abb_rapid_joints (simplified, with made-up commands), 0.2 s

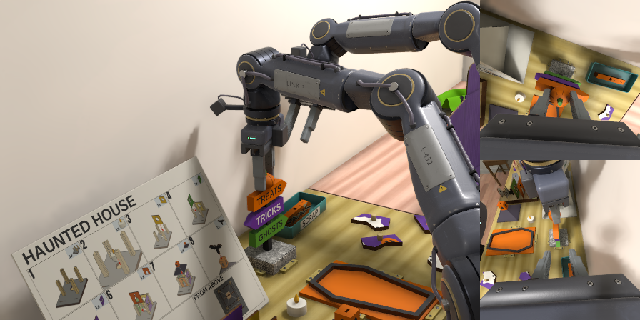R joints 7 46 1 52 21 86 81, 607 -179 227, -2 67 -74, 100 2 0, 34. L joints -48 76 -71 42 46 92 -158, 594 -42 183, 1 1 -100, 23 -97 0, 36. Torso joints 504. Base. Camera -208 1091 803, 56 -74 -38, -81 -59 -5
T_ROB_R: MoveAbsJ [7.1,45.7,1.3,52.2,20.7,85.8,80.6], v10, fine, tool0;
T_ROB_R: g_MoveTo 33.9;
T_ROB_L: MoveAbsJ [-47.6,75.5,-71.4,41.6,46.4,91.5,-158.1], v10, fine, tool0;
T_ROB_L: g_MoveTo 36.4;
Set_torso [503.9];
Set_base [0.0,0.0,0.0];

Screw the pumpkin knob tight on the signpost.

T_ROB_L: MoveAbsJ [-47.0,75.0,-69.6,41.4,45.2,91.5,-165.7], v40, fine, tool0;
T_ROB_L: g_MoveTo 28.4;
Set_base [-0.1,0.2,0.0];
